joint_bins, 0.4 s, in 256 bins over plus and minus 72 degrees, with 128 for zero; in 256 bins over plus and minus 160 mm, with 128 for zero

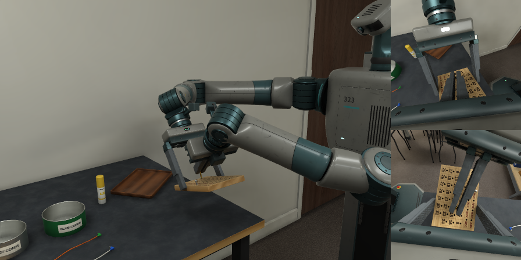R joints 87 64 -83 105 -65 66 -44, 595 -266 140, 11 61 -79, 98 -18 0, 120. L joints 76 -7 -58 62 -83 82 -45, 593 -277 173, -31 -66 -69, -93 36 7, 6. Torso joints 612. Camera 1237 386 545, -66 -70 -27, -72 69 -2

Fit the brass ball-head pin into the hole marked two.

128 128 128 128 128 128 128 205 130 135 131 129 132 133 125 0 128
